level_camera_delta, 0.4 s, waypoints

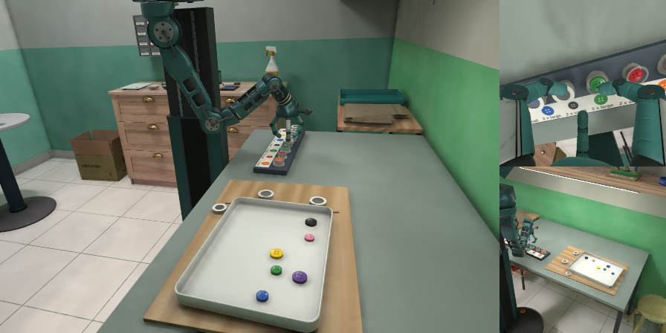R 136 436 1251, 0 100 0, -88 0 -47, 53, tips 0 -35 140, 30 17 140, -31 18 140. Base. Camera 509, -2 41 91, 100 4 0

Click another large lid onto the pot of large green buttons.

R459498357500490500501t500499501i500500500m500500500
